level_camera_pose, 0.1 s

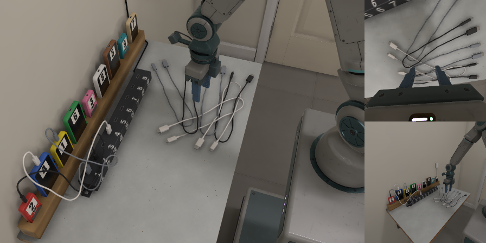R 49 802 683, 0 100 -8, 47 7 88, 52. Base. Camera 891, 0 81 58, 100 1 0
R512701421500600492547507588052 B500500500

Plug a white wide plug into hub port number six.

R511700419498599486558512580048
